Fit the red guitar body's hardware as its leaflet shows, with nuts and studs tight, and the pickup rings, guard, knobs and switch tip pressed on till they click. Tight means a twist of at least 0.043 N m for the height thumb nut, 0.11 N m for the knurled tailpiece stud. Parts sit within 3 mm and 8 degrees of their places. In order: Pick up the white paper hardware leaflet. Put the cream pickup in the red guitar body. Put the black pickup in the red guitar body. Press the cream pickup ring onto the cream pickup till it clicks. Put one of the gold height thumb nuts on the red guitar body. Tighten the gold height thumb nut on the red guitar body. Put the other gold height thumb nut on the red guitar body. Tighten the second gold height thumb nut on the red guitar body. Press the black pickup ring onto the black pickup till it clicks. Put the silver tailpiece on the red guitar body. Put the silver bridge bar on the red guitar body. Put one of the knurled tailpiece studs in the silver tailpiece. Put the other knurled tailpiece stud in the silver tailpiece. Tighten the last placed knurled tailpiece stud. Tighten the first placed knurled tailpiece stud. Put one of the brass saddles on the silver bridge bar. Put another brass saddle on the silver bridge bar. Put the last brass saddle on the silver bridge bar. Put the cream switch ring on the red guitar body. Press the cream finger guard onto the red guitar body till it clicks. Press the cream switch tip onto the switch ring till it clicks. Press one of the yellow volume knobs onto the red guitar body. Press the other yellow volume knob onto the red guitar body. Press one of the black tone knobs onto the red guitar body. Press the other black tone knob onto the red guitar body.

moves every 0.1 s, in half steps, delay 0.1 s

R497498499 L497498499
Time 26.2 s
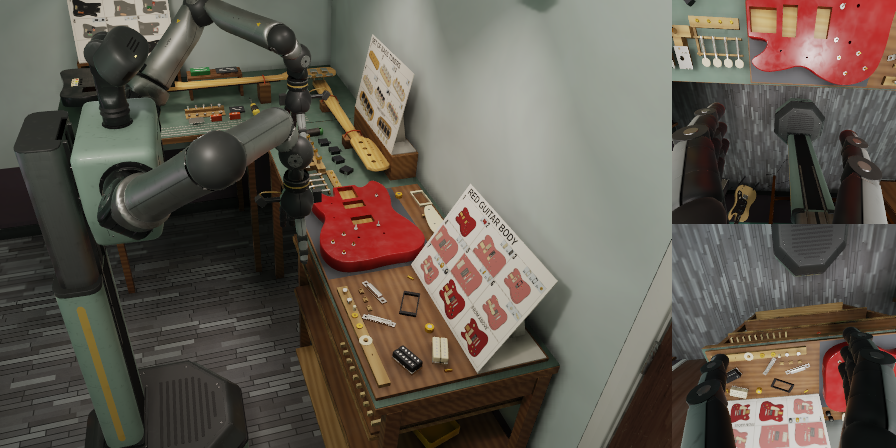C536 R481713532500600501477499597126t500425645i523574647m500574647r477574647e450622466 L477699640499600499524500403126t500576645i523426647m500426647r477426647e408617670

R497494499 L497494499
R497486499e502486503 L497486499e503488498
R497472499e504472502 L497472499e504474499
R498458501e505460504 L497458499e504462499
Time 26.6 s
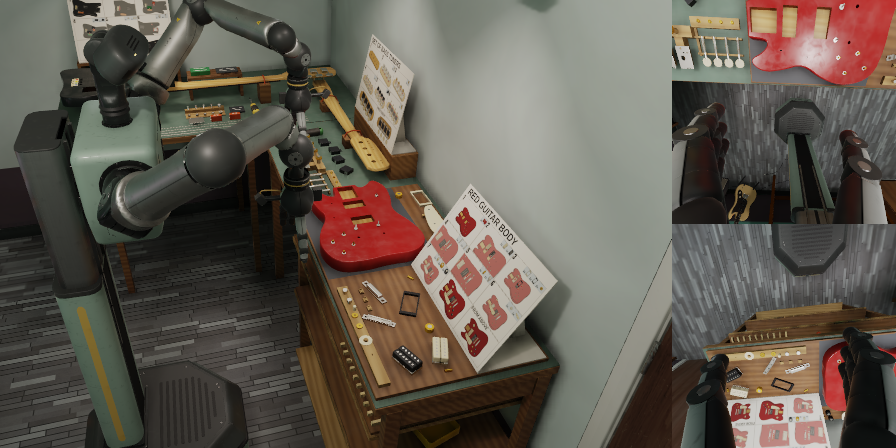C536 R481711532500600501477499597126t500425645i523574647m500574647r477574647e449621466 L477697640499600499524500403126t500576645i523426647m500426647r477426647e408616670

R497450499e502456503 L497450499e502456496
R497448499e499456503 L497448499e501454494
R497450499e499456503 L497450499e504456495
R497454499e502458503 L498454501e505458497
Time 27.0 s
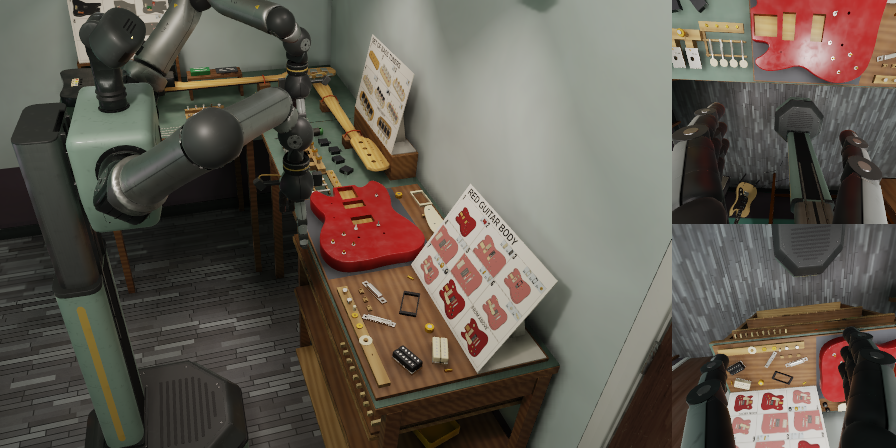C536 R481700532500600501477499597126t500425645i523574647m500574647r477574647e449612466 L476687640500600499524500403126t500576645i523426647m500426647r477426647e407606669

R498458501e503458505 L498456501e505460497
R498458501e503460505 L497458499e503460498
R497458499e502462503 L497460499e503462498
R497462499e504462502 L497462499e504462499
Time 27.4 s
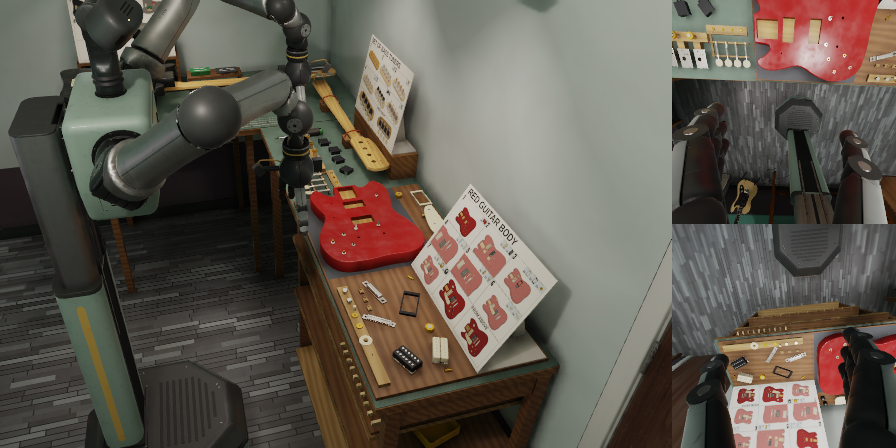C536 R481691533500600501477499597126t500425645i523574647m500574647r477574647e449602466 L477678640499600499524500403126t500576645i523426647m500426647r477426647e407597669

R497462499e505460504 L497460499e504462499
R497456499e502458503 L497456499e503460498
R497456499e502460503 L497456499e503460498
R496460501e504462502 L496462501e503462498
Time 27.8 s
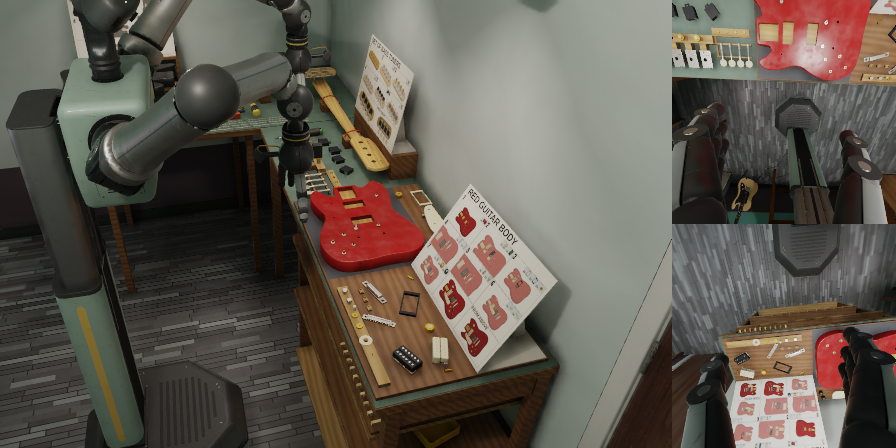C536 R481683532500600501477499597126t500425645i523574647m500574647r477574647e449594466 L477670640499600499524499403126t500576645i523426647m500426647r477426647e407588669

R497466499e507462503 L497466499e506464501
R497478499e508472505 L497478499e508474502
R498492501
hold
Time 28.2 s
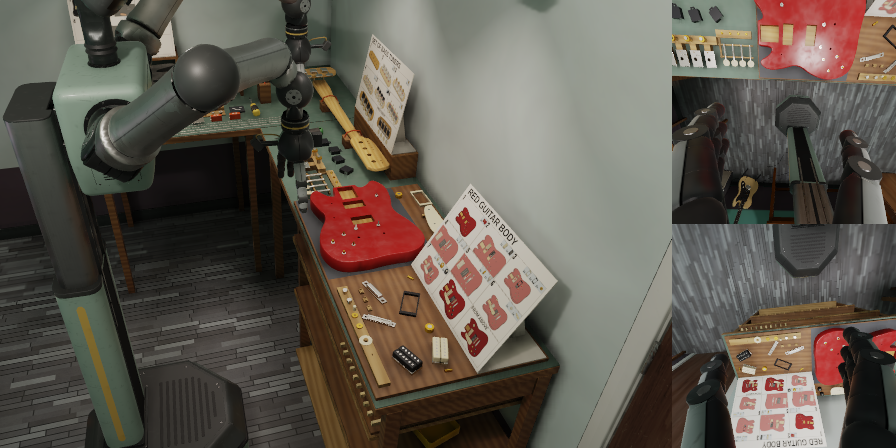C536 R481676532500600501477499597126t500425645i523574647m500574647r477574647e449586466 L476663640499600499524500403126t500576645i523426647m500426647r477426647e408581670

hold
hold
hold
Lt500497500i500503500m500503500r500503500
Lt500494500i500506500m500506500r500506500
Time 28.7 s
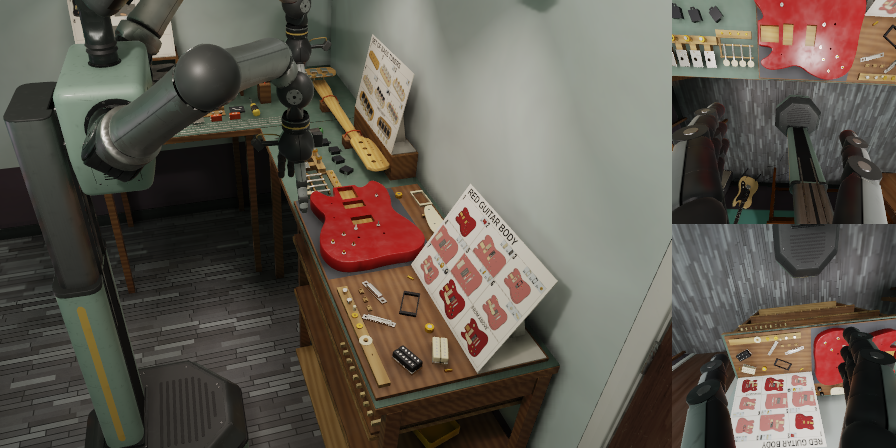C536 R481676533500600501477499597126t500425645i523574647m500574647r477574647e450586466 L477663640499600499524500403126t500576645i523426647m500426647r477426647e408580670

Lt500491500i500509500m500509500r500509500
Lt500490500i500509500m500509500r500509500
Lt500490500i500510500m500510500r500510500
Lt500492500i500510500m500510500r500510500
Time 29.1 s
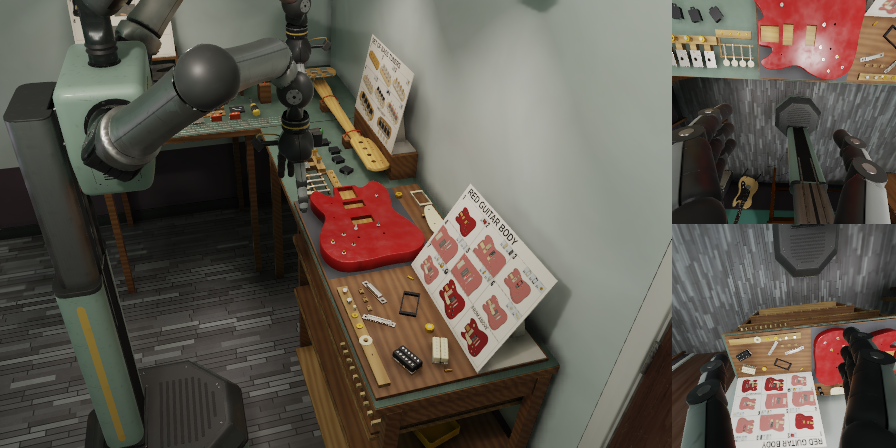C536 R481676533500600501477499597126t500425645i523574647m500574647r477574647e450586466 L477663640499600499524500403113t500567645i523436647m500436647r477436647e408580670

Lt500494500i500511500m500511500r500511500
Lt500494500i500511500m500511500r500511500
Lt500494500i500511500m500511500r500511500
Lt500493499i500511500m500511500r500511500
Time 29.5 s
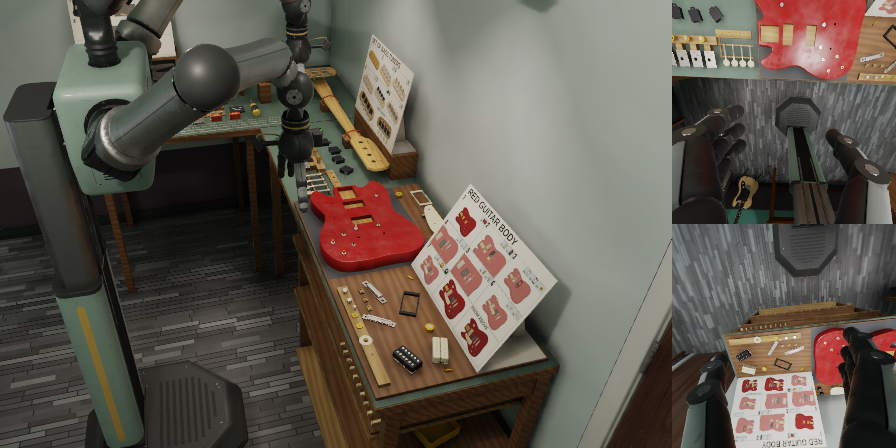C536 R481676533500600501477499597126t500425645i523574647m500574647r477574647e450586466 L476663640499600499524500403092t500558646i523449647m500449647r477449647e408580670

Lt500492499i500511500m500511500r500511500
Lt500491500i500512500m500512500r500512500
Lt500490500i500505500m500505500r500505500
Lt500490500i500505500m500505500r500505500
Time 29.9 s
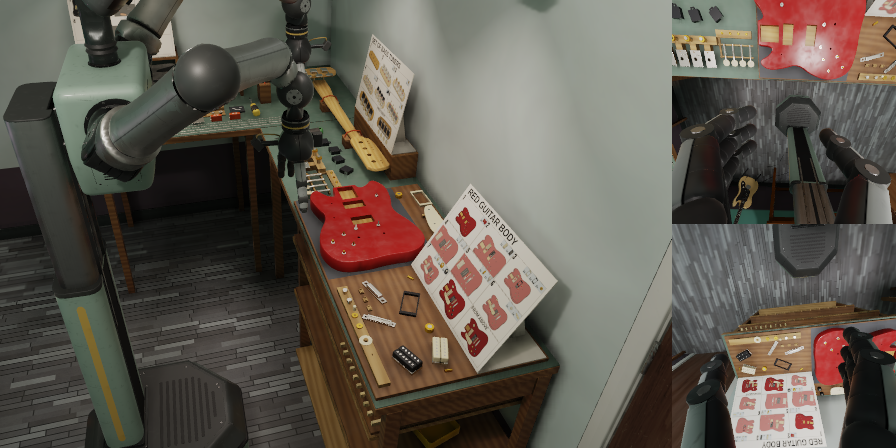C536 R481676533500600501477499597126t500425645i523574647m500574647r477574647e450586466 L477663640499600499524500403070t500550645i523462647m500462647r477462647e408580670

Lt500490500
Lt500490500
Lt500495499i500504499m500504499r500504499
Lt500499500i500501500m500501500r500501500
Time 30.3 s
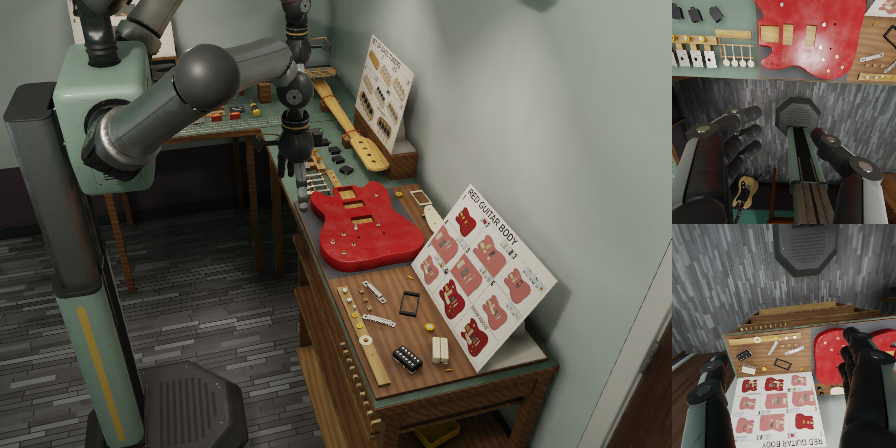C536 R481676533500600501477499597126t500425645i523574647m500574647r477574647e450586466 L477663640499600499524500403055t500539645i523467647m500467647r477467647e408580670

Lt500498500
Lt500498500i500499500m500499500r500499500
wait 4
R494498499 L496498501
hold
hold
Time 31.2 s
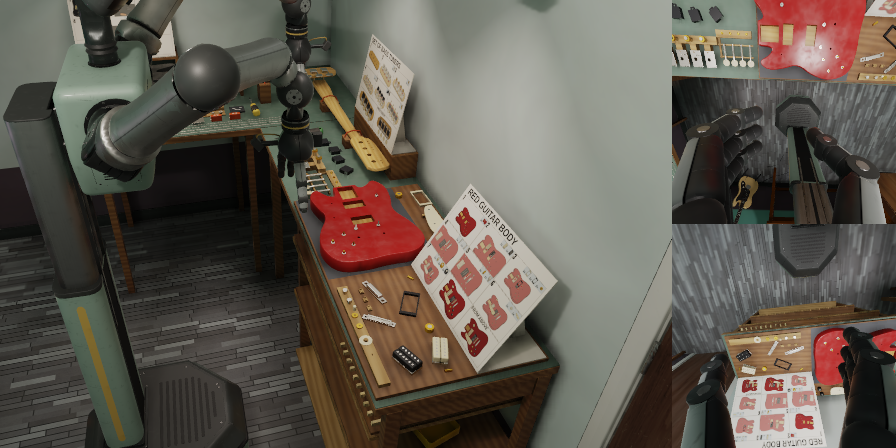C536 R481676532500600501477499597126t500425645i523574647m500574647r477574647e449586466 L476663640499600499524500403050t500535645i523467647m500467647r477467647e408580670

hold
B501499500
L497498499 B504492497
B508482493
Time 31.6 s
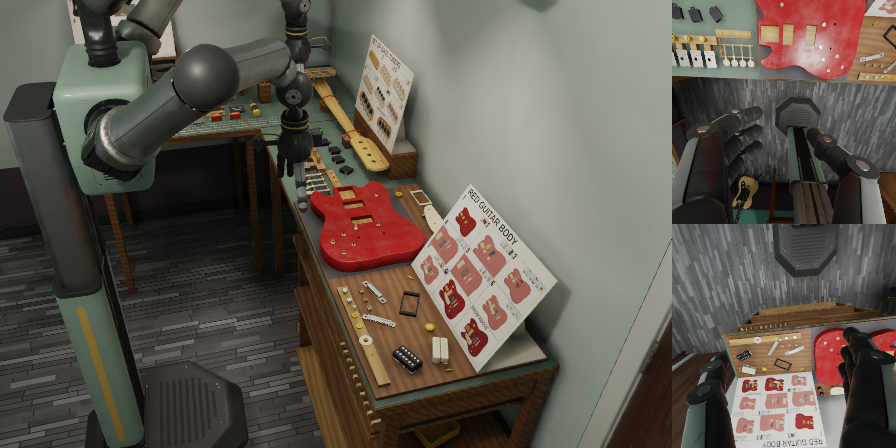C536 R481676532500600501477499597126t500425645i523574647m500574647r477574647e449586466 L476663640500600499523499403050t500535645i523467647m500467647r477467647e408580670

B514470489
L505498485 B518460485
B523451482
B525445479
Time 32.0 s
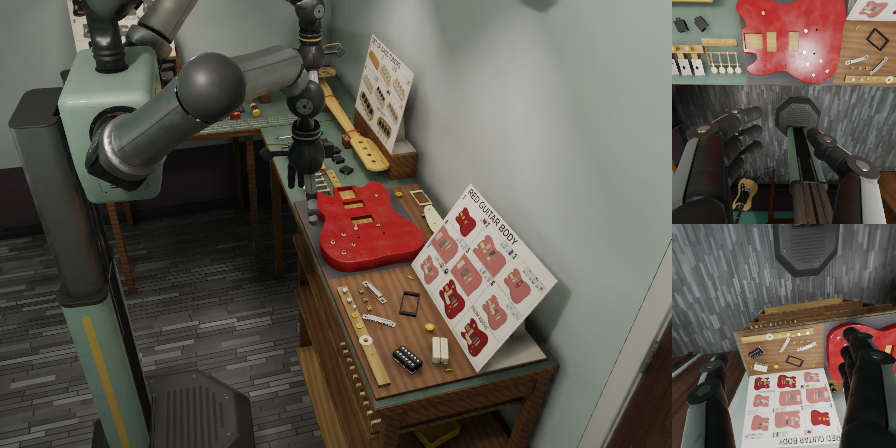C536 R489676516500600500481500598126t500425645i523574647m500574647r477574647e454586453 L489663624500600499520499402050t500535645i523467647m500467647r477467647e419580658

R498498497 B526442478
B526441478
B526443479
B524448481
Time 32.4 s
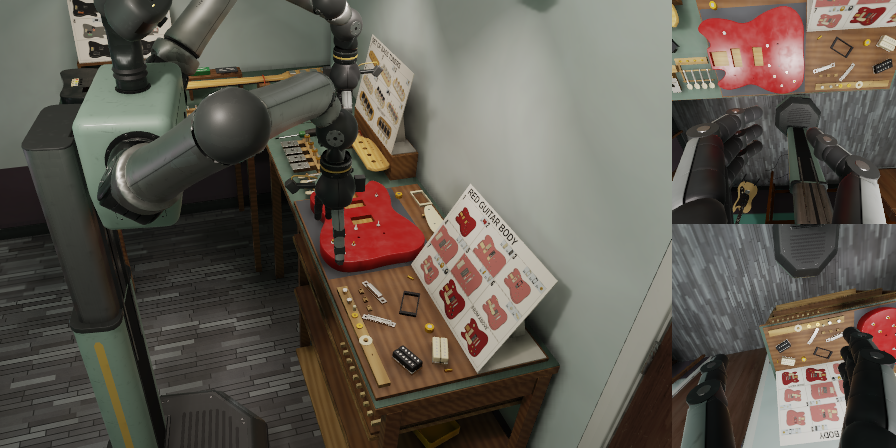C536 R503676485500600501487499599126t500425645i523574647m500574647r477574647e464586426 L510663593499600500514500401050t500535645i523467647m500467647r477467647e442580633

B521453482
B517461485
B513472489
B508484494
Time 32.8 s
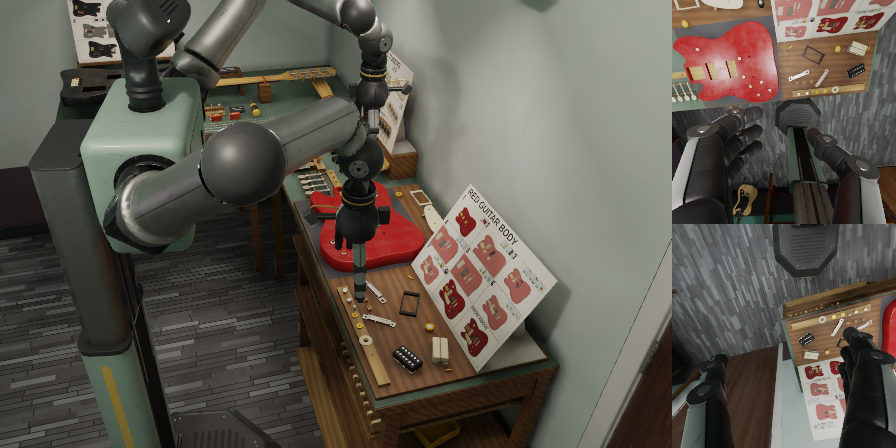C536 R512677461500600501492499600126t500425645i523574647m500574647r477574647e470586403 L524663568499600500509500400050t500535645i523467647m500467647r477467647e459580611

B504493497
B505493497
B512485494
B520474489
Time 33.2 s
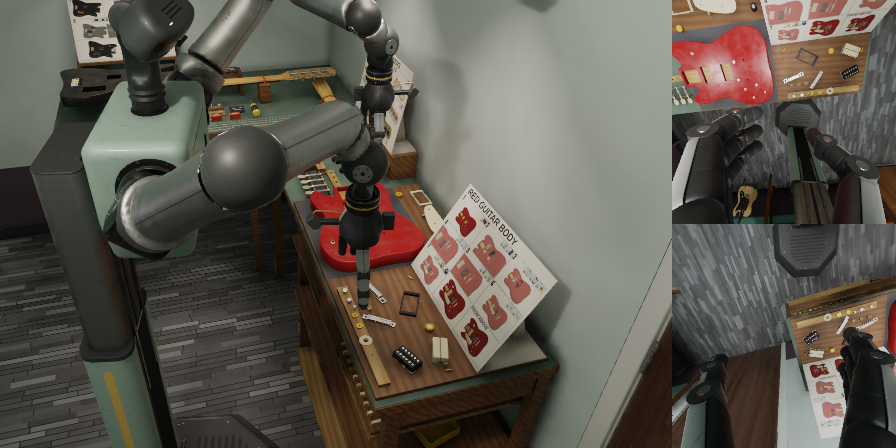C536 R513676458500600500493500600126t500425645i523574647m500574647r477574647e472585397 L526663565500600499507499400050t500535645i523467647m500467647r477467647e463580606

B526465485
B532457482
B536452480
B537449479
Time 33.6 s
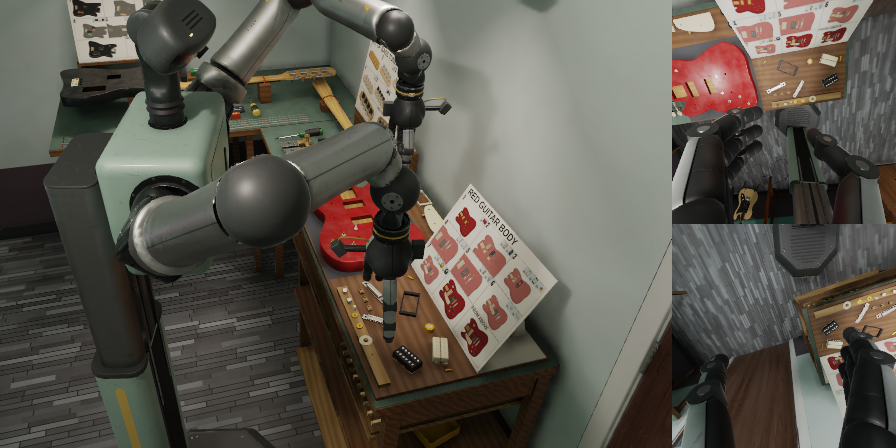C536 R524676439500600501497499600126t500425645i523574647m500574647r477574647e479586381 L541663546499600499503499400050t500535645i523467647m500467647r477467647e480580588

B537449479
B536451480
B535453480
B530459482
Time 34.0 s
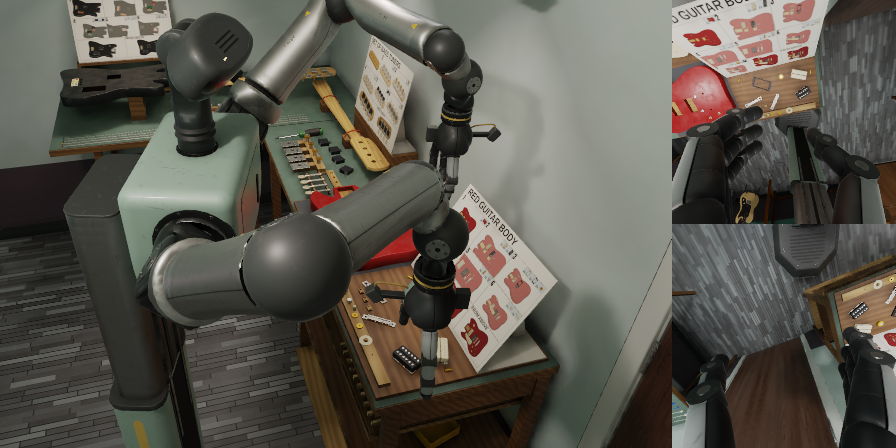C536 R538676408500600501504499600126t500425645i523574647m500574647r477574647e488586355 L563663513499600500496500400050t500535645i523467647m500467647r477467647e502580563

B526465485
B519474489
B512484493
hold
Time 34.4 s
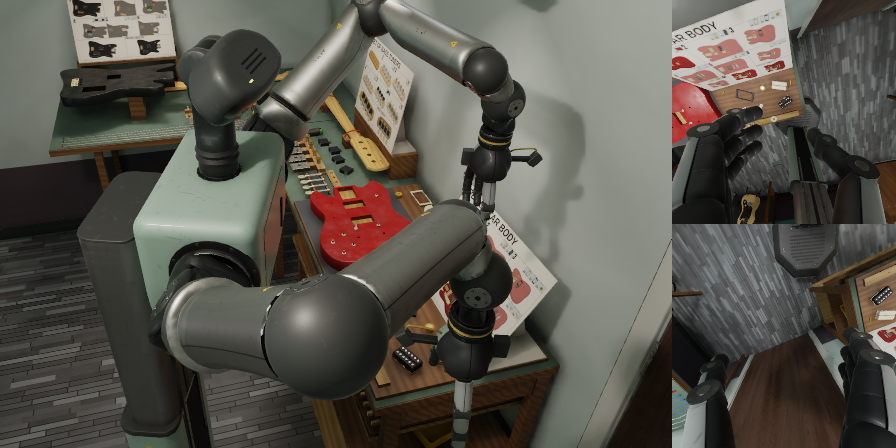C536 R546677387499600501508499600126t500425645i523574647m500574647r477574647e494586337 L575663491499600500492500400050t500535645i523467647m500467647r477467647e517580544

hold
hold
hold
hold
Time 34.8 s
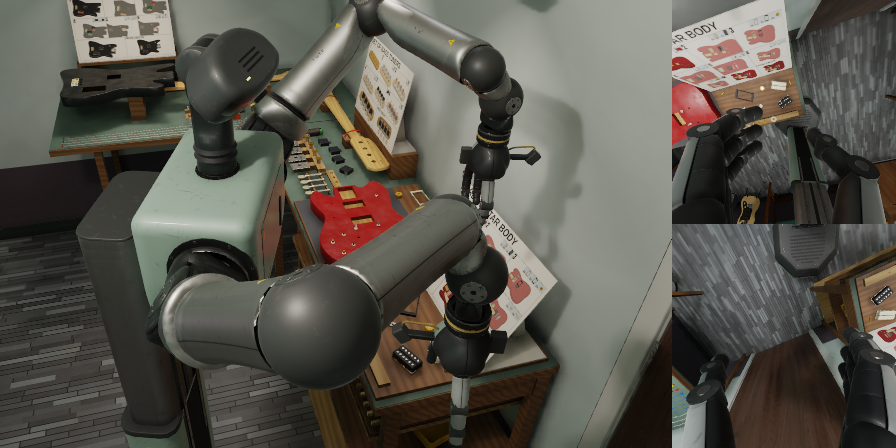C536 R544676390500600500508500600126t500425645i523574647m500574647r477574647e494585335 L574663494500600499492499400050t500535645i523467647m500467647r477467647e518580543

hold
hold
hold
hold
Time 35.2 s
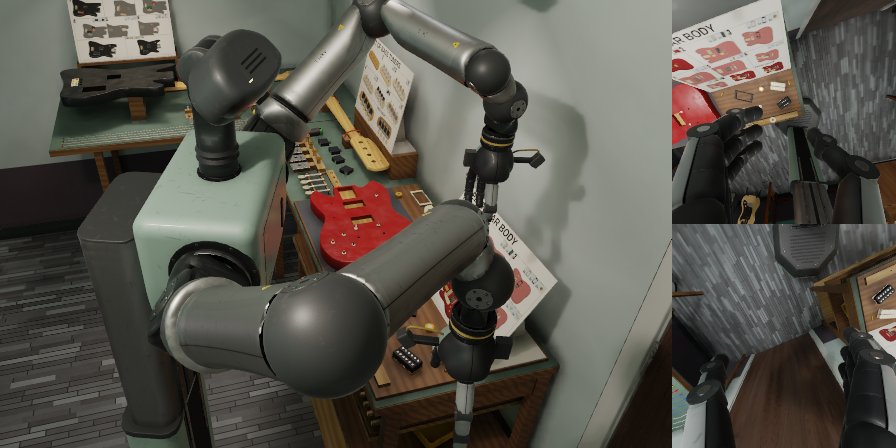C536 R546677388500600501508499600126t500425645i523574647m500574647r477574647e495586335 L575663491499600500492500400050t500535645i523467647m500467647r477467647e519580542

hold
R490498466 L507500514500480500500
R491500434 L519500526500460500500e498496494
R522500438500500500500 L525498531500448500500e498496497
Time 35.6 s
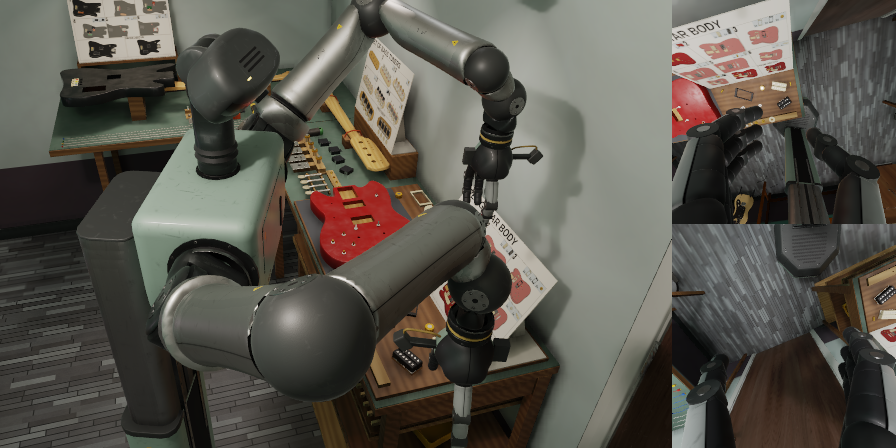C536 R544676384500600501508499600126t500425645i523574647m500574647r477574647e493586333 L576663495499600499502499400050t500535645i523467647m500467647r477467647e519581542

R552500466 L525496534500444500500e504506502
R544498488497500499500 L528500544500440500500
L530502550500440500500
L527500545501442497500
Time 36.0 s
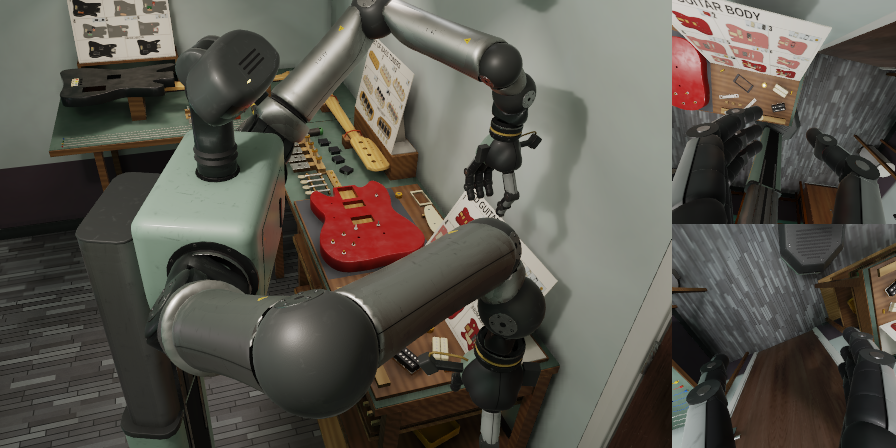C536 R552676376500600500508500600126t500425645i523574647m500574647r477574647e493588332 L582663502499600499543500410050t500535645i523467647m500467647r477467647e519581543

L522500541501442497500e505502497
L522504538502442499500e506500491
L528510539500440500500e516512495
L535528546500440500500
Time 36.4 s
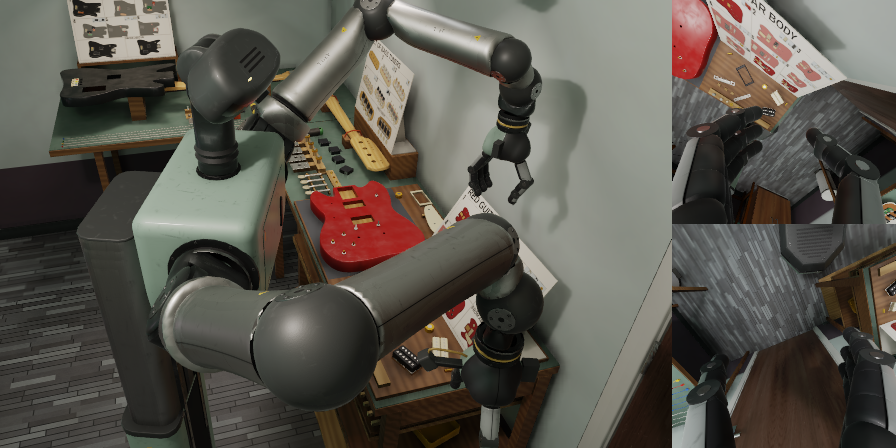C536 R552676377500600500508500600126t500425645i523574647m500574647r477574647e493588332 L587664510500600499574500433050t500535645i523467647m500467647r477467647e520583544

L542544556500442500500
L542562561500448500500
L542572561501452497500
L538574559501454497500
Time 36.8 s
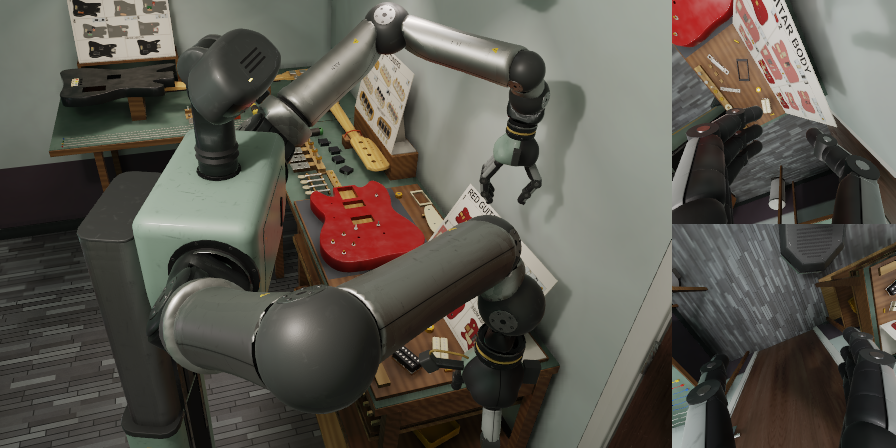C536 R552676377500600500508500600126t500425645i523574647m500574647r477574647e493588332 L596673521499600499595501470050t500535645i523467647m500467647r477467647e525590545

L538572554499456498500
L538576554500456500500
L538574551502456499500
L533562543502464499500
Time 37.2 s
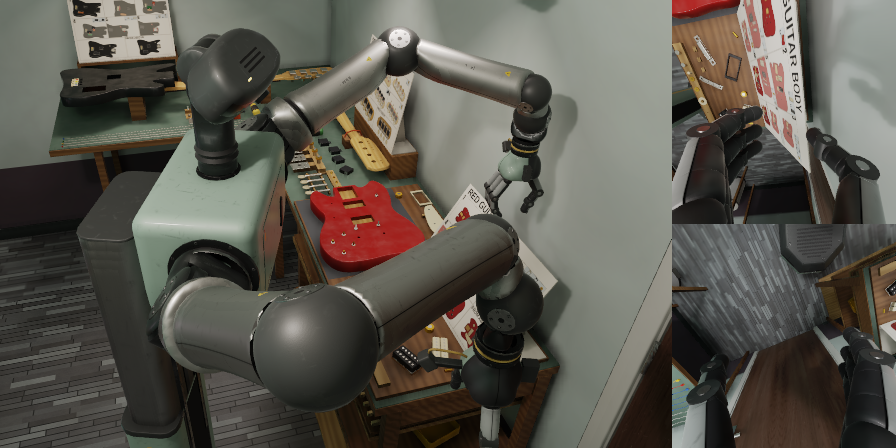C536 R552676377500600500508500600126t500425645i523574647m500574647r477574647e493588332 L606692535499600499600501508050t500535645i523467647m500467647r477467647e532602547

L523548535501472497500
L510524520501484497500
hold
L496496498
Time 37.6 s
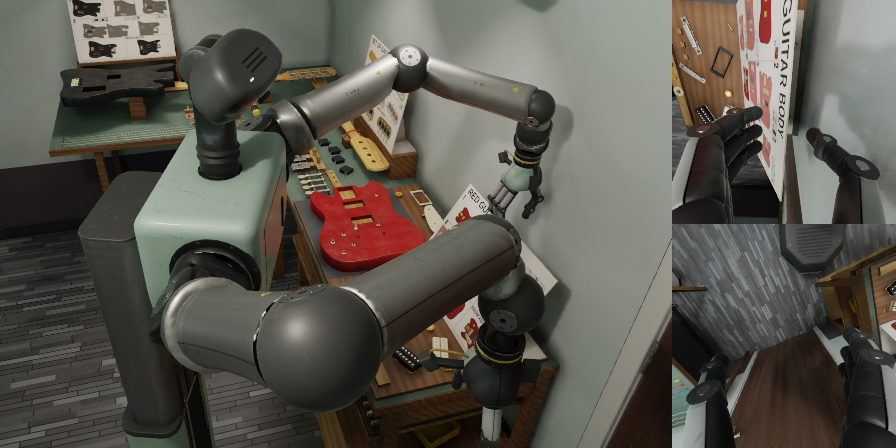C536 R552676377500600500508500600126t500425645i523574647m500574647r477574647e493588332 L611701542500600500597500525050t500535645i523467647m500467647r477467647e536611546

L496498498
R499500498
hold
R500500500
